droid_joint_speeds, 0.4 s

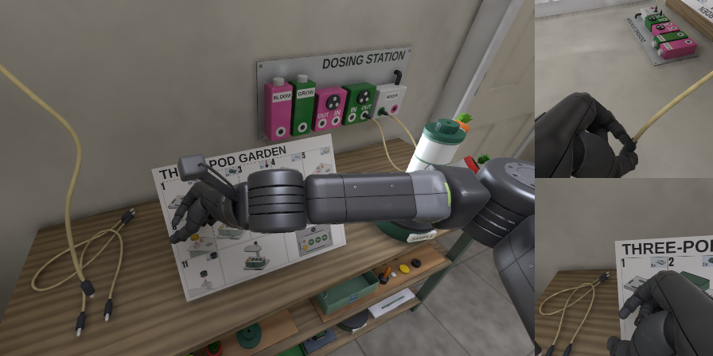R joints 96 19 -86 116 51 -53 112, 404 159 219, -16 69 -71, 97 23 0, 13, tips 15 27 125, 15 66 125, 7 43 74, -10 40 66, -21 39 59. L joints 134 51 -50 87 83 -99 -43, 423 328 640, 77 38 -51, -47 88 -5, 2, tips 15 -35 124, 16 -59 125, 7 -45 63, -10 -43 56, -22 -42 51. Torso joints 247. Base. Head 0 33. Camera 123 2 548, 79 0 -61, 0 -100 0

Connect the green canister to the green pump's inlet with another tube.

[-0.14, -0.31, -0.05, -0.06, -0.28, -0.11, 0.29, 0.82, 0.000, -0.008, 0.000, 0.000, 0.007, 0.000, 0.000, 0.000, 0.000, 0.000, 0.000, 0.000, 0.000, 0.000, 0.000, -0.01, 0.01, 0.00, 0.01, 0.00, 0.00, 0.00, 1.00, 0.000, 0.000, 0.000, 0.000, 0.000, 0.000, 0.000, 0.000, 0.000, 0.000, 0.000, 0.000, 0.000, 0.000, 0.000, 0.002, 0.000, 0.000, 0.000, 0.00, 0.00]
